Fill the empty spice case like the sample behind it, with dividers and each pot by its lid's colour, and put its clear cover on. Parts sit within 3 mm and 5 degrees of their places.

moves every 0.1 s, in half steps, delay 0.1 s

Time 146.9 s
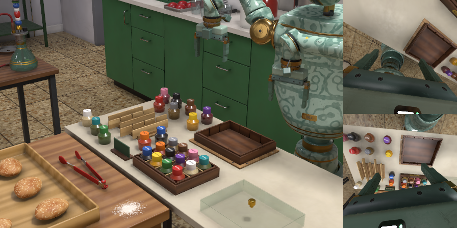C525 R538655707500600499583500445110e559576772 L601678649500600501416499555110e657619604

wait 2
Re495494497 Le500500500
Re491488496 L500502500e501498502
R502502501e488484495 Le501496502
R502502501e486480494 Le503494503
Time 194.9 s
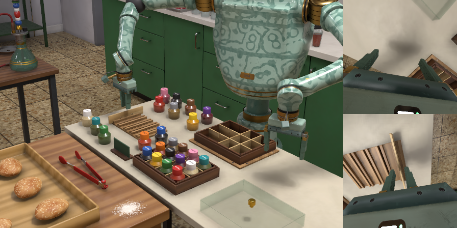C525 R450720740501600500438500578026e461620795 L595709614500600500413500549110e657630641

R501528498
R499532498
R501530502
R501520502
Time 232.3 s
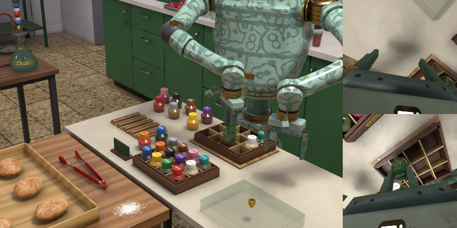C525 R555710665500600500469500595033e501630708 L595709614500600500413500549110e657630641

hold
R498502501
R498508501
R498512501
R500516500
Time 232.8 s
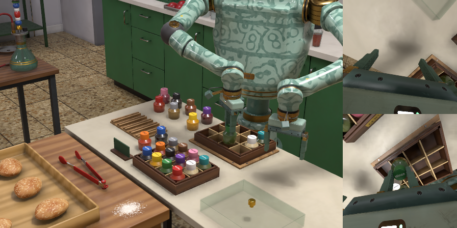C525 R554711665500600500469500595033e501631708 L595709614500600500413500549110e657630641

R500522500
R500526500
R501530502
R501532502
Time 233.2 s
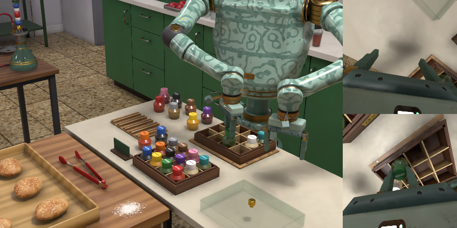C525 R554716665500600500469500595033e503634708 L595709614500600500413500549110e657630641

R501524502
R500512500
hold
hold
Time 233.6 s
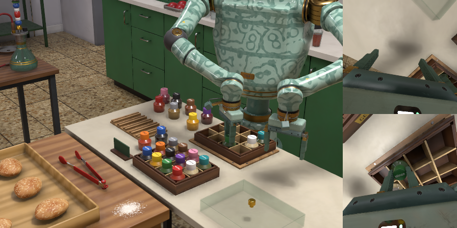C525 R554721665500600500469500595033e504638709 L595709614500600500413500549110e657630641

hold
R501502502500500500510
hold
hold
hold
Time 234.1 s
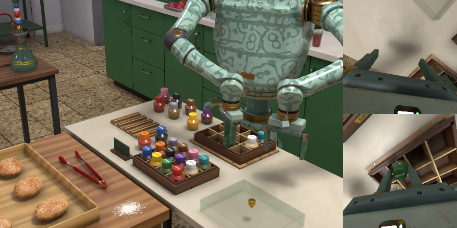C525 R554721665500600500469500595043e504638709 L595709614500600500413500549110e657630641

R500490500
R500474500e494478493
R498450501500500500511 L495498505500500500460
R496424499 L486498516500500500460
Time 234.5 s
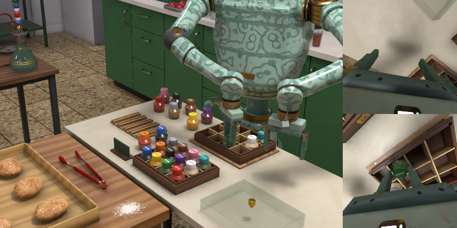C525 R554719665500600500469500595043e503636709 L595709614500600500413500549110e657630641

R474420497 L468500534500500500460
R443438495 L452500551500500500483
R417462494 L441498562
R402484492 L432498569
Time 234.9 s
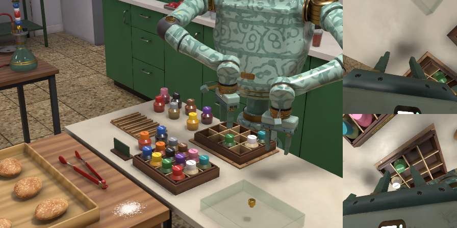C525 R548703664500600500469500595054e496626709 L589709621500600500413500549054e653630640

R395498490 L432498569
R393500489 L435498570
R395500490 L434500568
R393504491 L432500569
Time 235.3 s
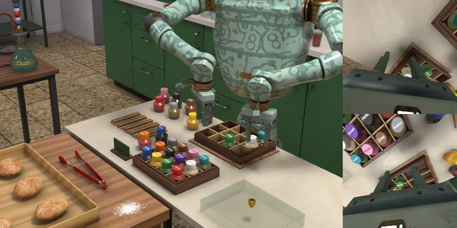C525 R525702662501600500469500595054e484624718 L574709636500600500413500549054e642632640

R398514491 L436500568
R404530492 L437502565
R427538493 L449504554
R460540497 L467508536
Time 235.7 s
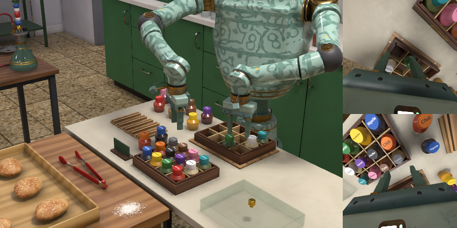C525 R503705660501600500469500595054e479627724 L559710651500600500413500549054e627634642

R487528499 L483508519
R500512500
R502502499
hold
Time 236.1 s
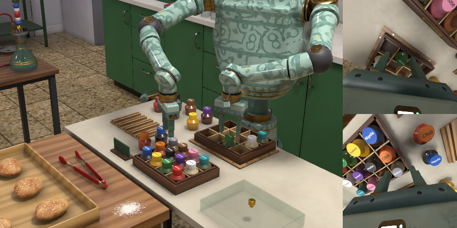C525 R497711660501600500469500595054e479631725 L554711656500600500413500549054e621636644

L501500502
hold
hold
L502498501
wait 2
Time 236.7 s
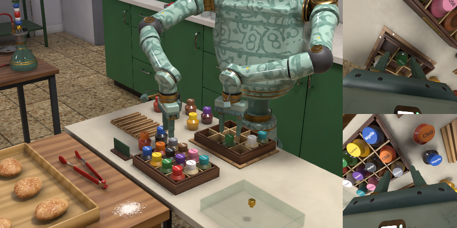C525 R497711660500600500469500595054e479631725 L554711657500600500413500549054e622636643

L501500502
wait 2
B500501496
B499504488
B498506480
B498508472
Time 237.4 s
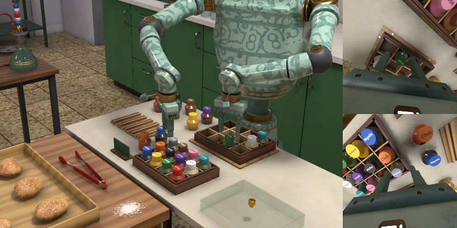C525 R496711661500600500470500595054e480631727 L553711657500600500414500550054e621636643

B498511464
B497513457
B497515450
B497517444
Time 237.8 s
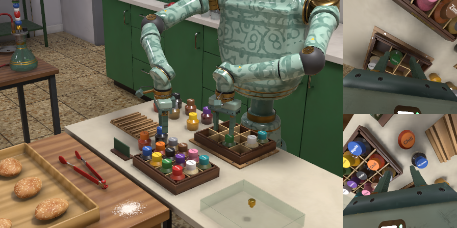C525 R491711670500600500481500598054e482631738 L548711661500600500419500559054e613636639

B496519439
B496520434
B496522428
B496523425
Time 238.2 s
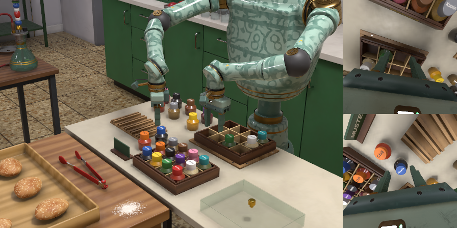C525 R486711688500600500499500600054e489631756 L539711668500600500432500573054e599636635

B496524422
B496524421
B496524420
B496524420
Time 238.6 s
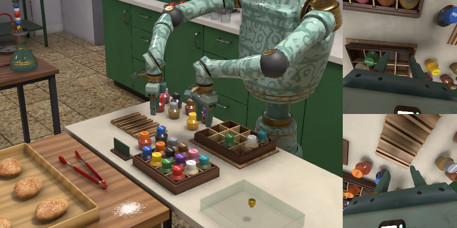C525 R483711712500600500523500597054e502631777 L530711679500600500451500587054e580636633

B495525420
B495524422
B496523423
B496522426
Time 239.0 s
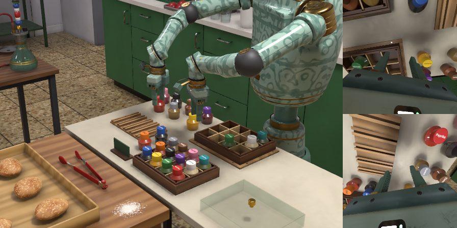C525 R486711736500600500546500589054e521631795 L524711693500600500474500597054e561636635

B496521432
B496520436
B497518441
B497516446
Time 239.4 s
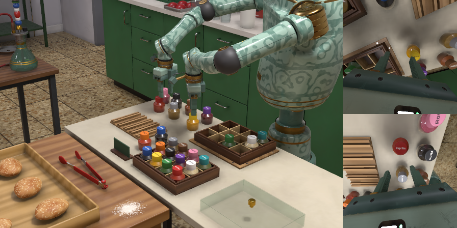C525 R494711756500600500564500577054e540631806 L521711706500600500495500600054e546636642

B497514453
B497512461
B498510468
B498508475
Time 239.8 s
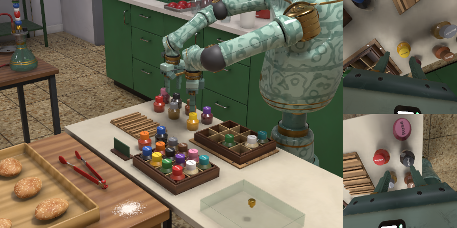C525 R501711769500600500575500566054e555631811 L521711715500600500510500599054e536636648

B499505483
B500502492
hold
hold
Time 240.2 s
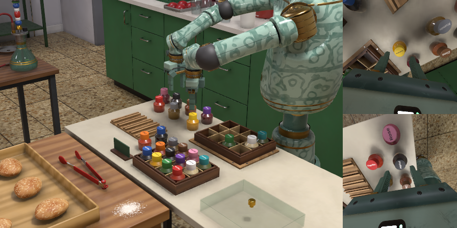C525 R505711773500600500579500562054e560631812 L522711718500600500516500599054e532636651

hold
L501518498
L501538498
L499552498
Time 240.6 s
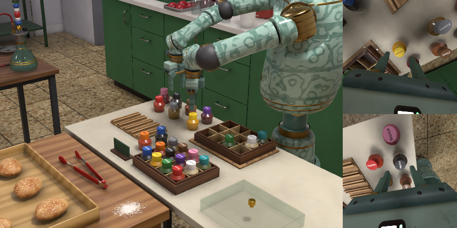C525 R505711773500600500578500562054e560631812 L522713718501600500516500599054e532637651

L500554500
L502536499
L502514499
hold
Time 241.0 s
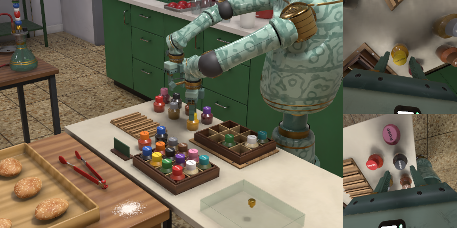C525 R504711773500600500578500562054e560631812 L522723718501600500516500599054e535643652

L500500500
L500500500500500500460
L500500500500500500460
L500498500500500500460
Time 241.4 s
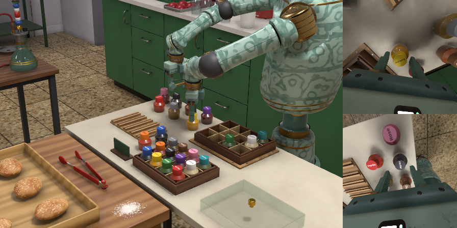C525 R504711773500600500578500562054e560631812 L522724718501600500516500599050e535643652

L500498500500500500490
L500496500500500500490
L502482499500500500490
L503462495
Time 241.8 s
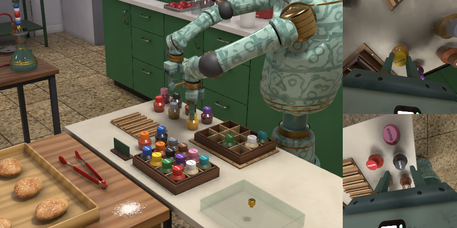C525 R504711773500600500578500562054e560631812 L522723718501600500516500599033e535643653

L510440483
L520424467
L532430445
L544448427
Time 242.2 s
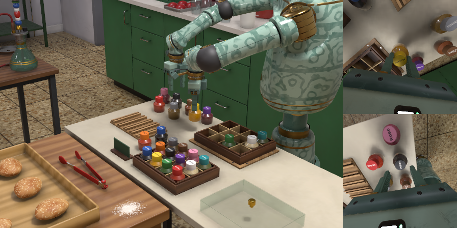C525 R504711773500600500578500562054e560631812 L524709713500600500516500599033e533636646

L549468416
L552484411
L554494410
L554500410
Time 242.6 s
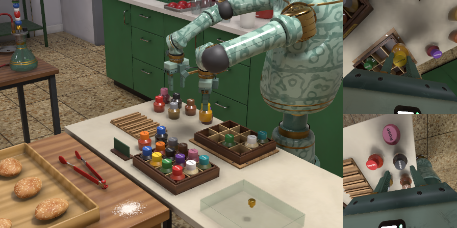C525 R504711773500600500578500562054e560631812 L535703694500600501516499599033e536630627

L551510415
L545520425
L528528453
L512532482
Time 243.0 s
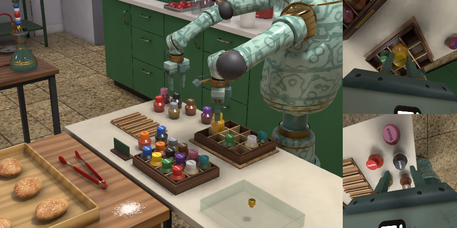C525 R505711773500600500578500562054e560631812 L545706677500600500516500599033e546629610

L503520497
L502506499
hold
hold
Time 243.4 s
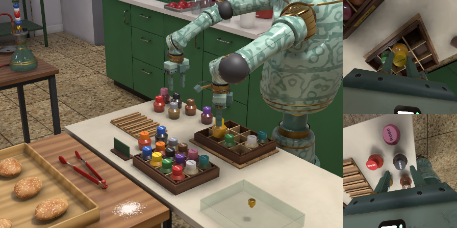C525 R504711773500600500578500562054e560631812 L546710676501600500516500599033e548631608

hold
hold
L498498501
L498498501
hold
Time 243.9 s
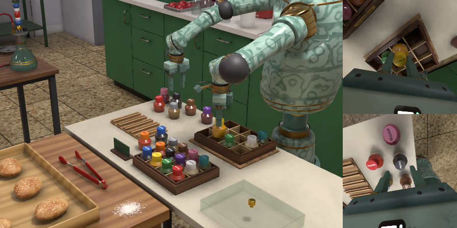C525 R504711773500600500578500562054e560631812 L545710676501600500516500599033e548631608

L501498502
hold
hold
R499514504 L500504500
R496530509 L500512500
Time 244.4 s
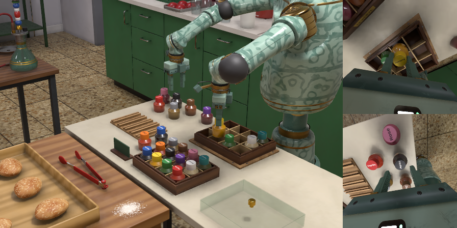C525 R504711773500600500578500562054e560631812 L545710676501600500516500599033e548631609

R498544509 L500516500
R499548502 L500516500
R500534500 L502520499
R502514499 L502526499
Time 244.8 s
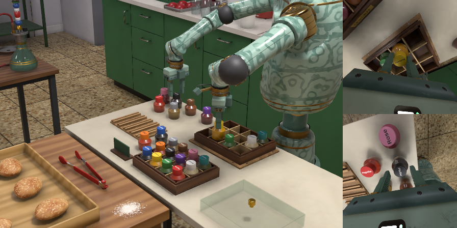C525 R504720774500600500578500562054e560636809 L545713676501600500516500599033e548633609

L502532499
R501502502500500500460 L500532500
R501500502500500500460 L501524502
R502498499500500500461 L500512500
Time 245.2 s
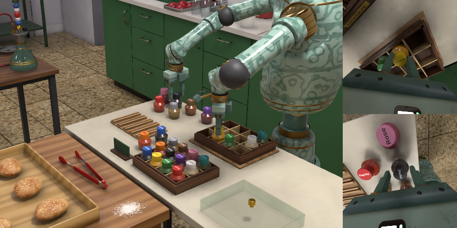C525 R504722774500600500578500562039e560638809 L545720676501600500516500599033e549637611

hold
hold
hold
hold
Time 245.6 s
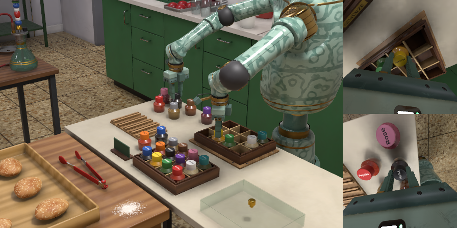C525 R504722774500600500578500562033e561638809 L545722676501600500516500599033e549638611

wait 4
L502500501500500500510
hold
hold
hold
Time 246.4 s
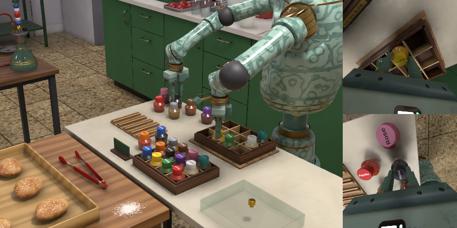C525 R504722774500600500578500562033e560638809 L545722676501600500516500599043e549638611

R502488501 L500490500
R502470501 L500474500
R504446493 L499448498500500500511
R511420480 L496420499
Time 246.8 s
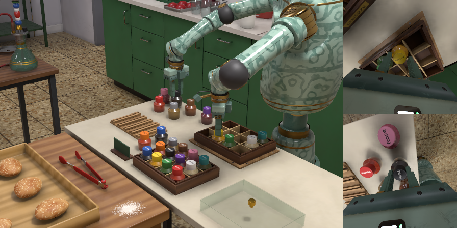C525 R504718774500600500578500562033e561636810 L545718676501600500516500599043e549637610

R524416460 L478418504
R538432437e488454503 L448432508
R550458419 L421456514500500500500
R554480410 L403480517
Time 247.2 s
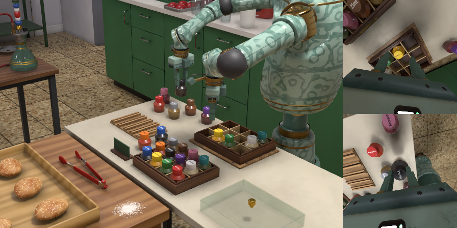C525 R510702764499600500578501562033e559626814 L537702678500600500516500599054e546628609

R556494405 L393494518
R558500405 L393498518
R557498407 L393502518
R557498407 L393508520
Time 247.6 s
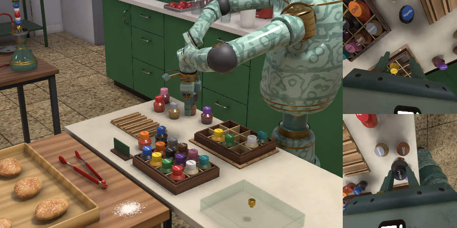C525 R523701743500600500578500562033e555625806 L514701682501600500516500599054e540626617

R557498407 L401524518
R557498407 L411544515
R555498408 L437554512501500504500
R557498407 L469552507
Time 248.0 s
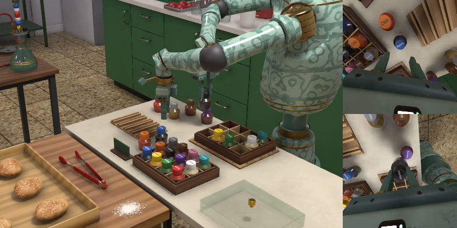C525 R535701722500600500578500562033e551625792 L493708685501600500516500599054e535630630

R557498407 L492538500
R557500407
R556504410
R554512412 L500500500
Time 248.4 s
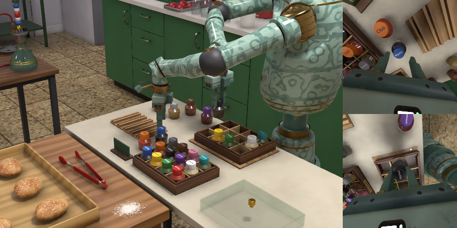C525 R547701701501600500578500562033e549626773 L490714686500600500516500599054e535635635

R543520430
R529524454499500502500
R516524475
R509524487
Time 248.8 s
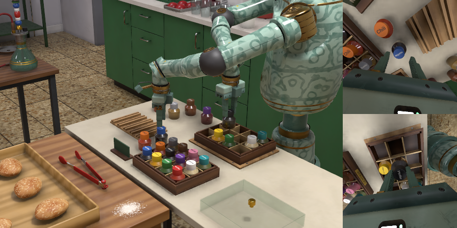C525 R555706687500600500578500562033e552630757 L490714686500600500516500599054e535635635

R505518495
R502508499
hold
hold
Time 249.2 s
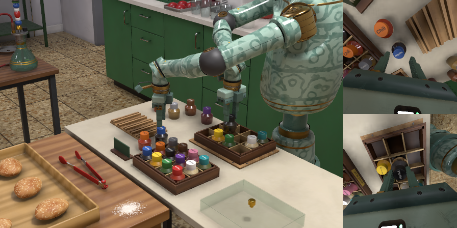C525 R556710686500600499578501562033e554633755 L490714686500600500516500599054e535635635

R498504501 L501514498
R498508499 L501530496
R499512498 L501538498
R502516499e508522500 L499534498
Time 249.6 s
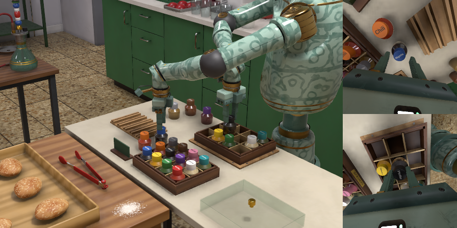C525 R556711686500600500578500562033e554634755 L490719685500600500516500599054e535637636

R502522499e513534503 L502522499
R500526500e513532501 L502510501
R500530500
R502532499 L500500500500500500460
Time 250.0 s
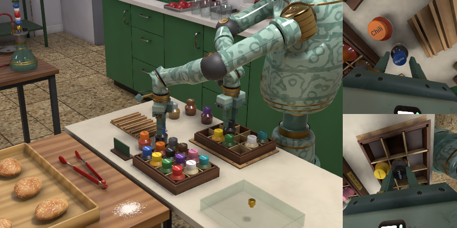C525 R556717686500600500578500562033e557639755 L490723685500600500516500599054e536639638

R502524499 L500498500500500500460
R502512499 L500498500500500500460
L500498500500500500490
L502498499500500500490
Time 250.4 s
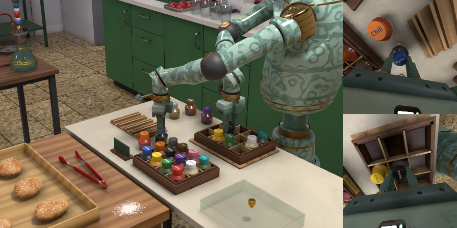C525 R556721686500600500578501562033e558643754 L490723685500600500516500599033e536640638

L502498499500500500490
R501500502
hold
hold
R500500500502500499510
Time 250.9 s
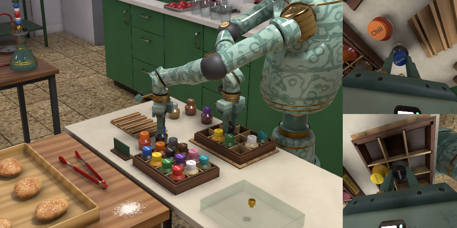C525 R556721686500600499578501562033e558643755 L490723685500600500516500599033e536640638

hold
R500500500500500500500
hold
R502490501
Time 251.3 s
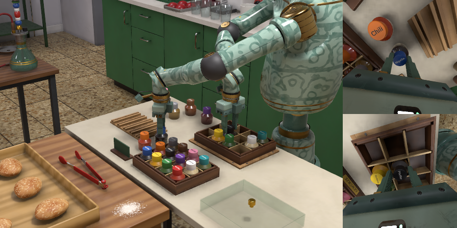C525 R556721686500600500578500562043e558643754 L490723685500600500516500599033e536640638

R502474501
R498450501500500500511
R497422503
R485418519
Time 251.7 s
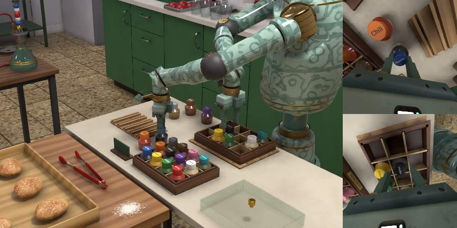C525 R556713686500600499578500562054e556639756 L490723685500600500516500599033e536640638

R464434543
R445460563
R432484577
R429498580
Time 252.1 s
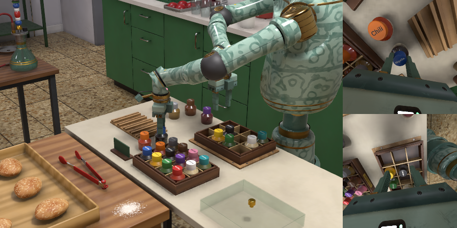C525 R546701697500600499578500562054e551630765 L490723685500600500516500599033e536640638

R427500581
R428500583 L502488499
R428500583 L502470499
R427500581 L513448501
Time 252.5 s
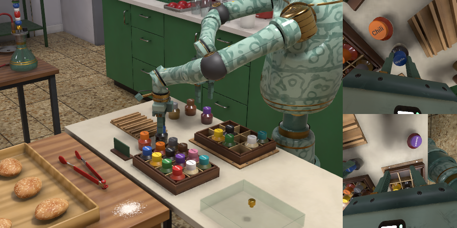C525 R530701715500600499578500562054e550629781 L490722685500600500516500599033e536639637

R428500583 L534426501e495452462
R430502582 L561428503
R429508580 L587450505
R434524575 L603474504
